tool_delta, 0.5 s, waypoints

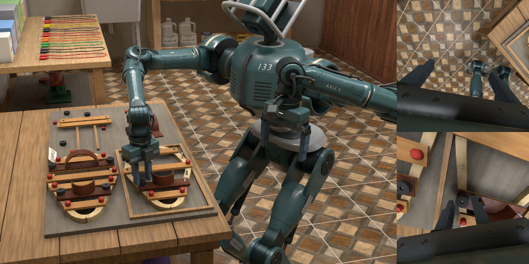R -171 784 1404, 1 100 -1, 74 0 68, 34. L 222 581 1200, 0 100 0, -69 0 72, 110. Base. Camera 855, 0 41 91, 100 0 0

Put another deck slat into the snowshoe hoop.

R592514458500501485500 L500500500 B500500500
